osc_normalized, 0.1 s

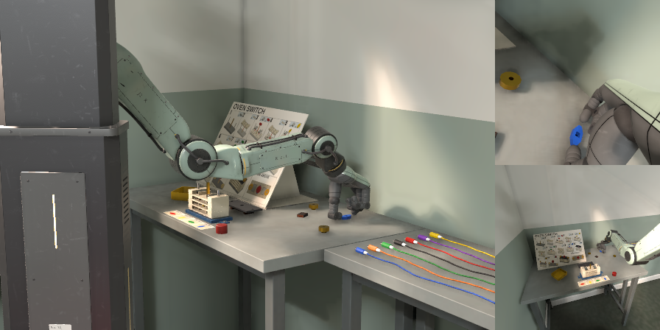R 444 -610 2, 2 -2 -100, 71 -71 3, 26, tips 22 25 129, 22 88 130, 8 52 90, -14 48 80. Base. Camera -1643 -489 545, 98 7 -19, 7 -100 0

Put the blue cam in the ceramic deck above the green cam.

[0.000, 0.001, -0.009, 0.000, 0.000, 0.000, 0.55, 0.000, 0.000, 0.000, 0.000, 0.000, 0.000, 0.000, 0.000, 0.000, 0.000, 0.000, 0.000, 0.000, 0.000, 0.000]
